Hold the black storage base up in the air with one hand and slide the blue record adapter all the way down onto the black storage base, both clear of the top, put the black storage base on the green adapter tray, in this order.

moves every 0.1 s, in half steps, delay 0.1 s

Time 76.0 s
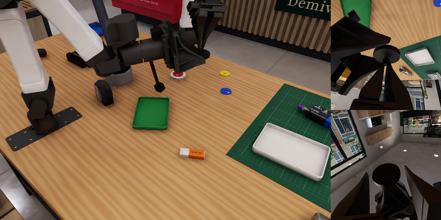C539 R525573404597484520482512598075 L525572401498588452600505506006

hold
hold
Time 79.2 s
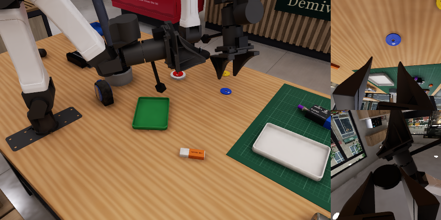C539 R526573404597484520482512598055 L550606418517592465592499540054

L500530502
L500516502
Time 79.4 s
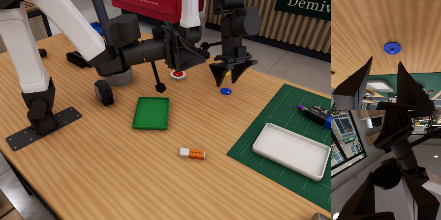C539 R526573404597484520482512598055 L551612418516592466591499541054

hold
hold
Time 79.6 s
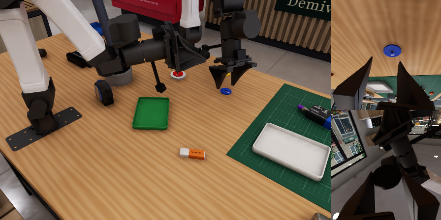C539 R526573404597484520482512598055 L550613418516592465591499541054

hold
L501506504
L505512507
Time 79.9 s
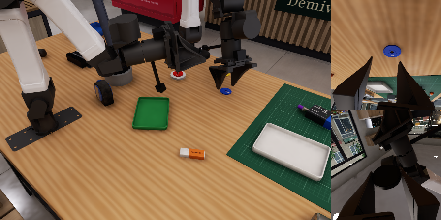C539 R526573404597484520482512598055 L551613418517592465591499541054

L507518509
L509522509502500498500
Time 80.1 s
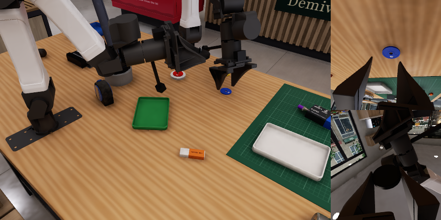C539 R526573404597484520482512598055 L551615419517592466591499541054

L507522507
L505522505
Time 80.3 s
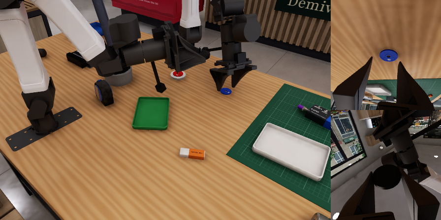C539 R526573404597484520482512598055 L552617419517593466591498541054

L504516503
L502510502
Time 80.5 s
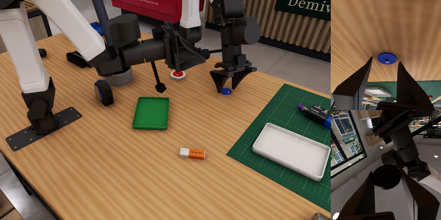C539 R526573404597484520482512598055 L552619420517593466591498541054

hold
L502506500500500500472
hold
